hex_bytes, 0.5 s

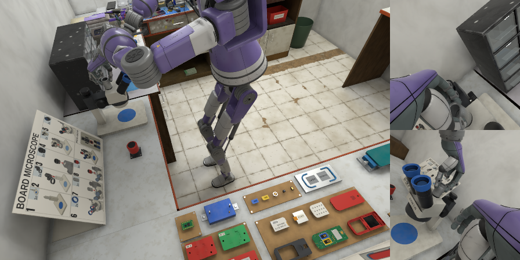R -426 612 969, -21 94 -26, -58 -34 -74, 53, tips 15 13 125, 24 80 126, 6 81 125, -10 40 66. L -445 577 794, 1 100 -1, 98 -1 17, 23, tips 18 -26 124, 24 -64 125, 5 -65 125, -10 -43 56. Base. Camera 1584, -6 77 64, 100 8 0

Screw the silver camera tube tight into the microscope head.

8008008008008008007278008008008008008008008008008008008007FF8087AE809802809A3180F8E781E80E7648107FD76D80E80080E80C800800800
